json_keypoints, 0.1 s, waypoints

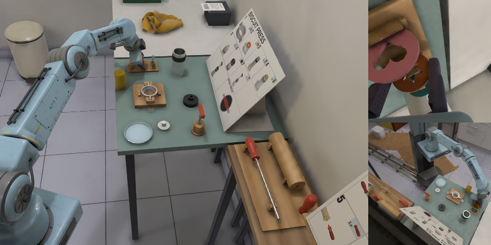R 871 -39 847, 47 -20 -86, 84 38 37, 49. Base. Camera -205 -443 1690, 67 11 -74, 26 -96 8
{"arm": {"points": [814.4, -14.9, 950.4, 841.7, -52.6, 834.6, 899.9, -26.1, 860.1]}, "base": [0.0, 0.0, 0.000]}

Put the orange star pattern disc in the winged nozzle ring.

{"arm": {"points": [815.3, -14.8, 950.6, 843.8, -51.5, 835.3, 898.8, -26.6, 859.2]}, "base": [-0.5, -0.3, 0.000]}
